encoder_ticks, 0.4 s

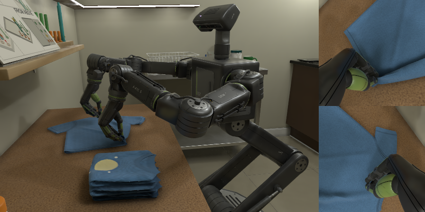R joints 94 25 -81 76 -99 93 -129, 550 -111 847, -40 0 -91, 91 -1 -40, 0, tips 15 38 124, 21 51 126, 4 50 125, -13 51 121, -28 53 109. L joints 83 31 -68 94 72 -101 57, 495 116 830, -39 1 -92, -92 2 39, 0, tips 13 -40 125, 21 -48 125, 4 -50 126, -12 -47 122, -28 -49 109. Torso joints 230. Base. Camera 599 948 1187, -28 -91 -29, -95 30 -2
3118,2336,1123,2913,917,3103,578,0,15,38,124,21,51,126,4,50,125,-13,51,121,-28,53,109,2991,2399,1273,3119,2869,900,2692,0,13,-40,125,21,-48,125,4,-50,126,-12,-47,122,-28,-49,109,230,0,0,2048

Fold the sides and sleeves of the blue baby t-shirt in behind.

3103,2320,1116,2874,915,3091,560,1,19,66,112,20,36,119,5,43,121,-13,51,121,-28,52,109,2989,2389,1272,3095,2877,898,2681,1,19,-76,106,19,-28,115,5,-40,120,-12,-47,122,-28,-49,109,230,0,0,2048
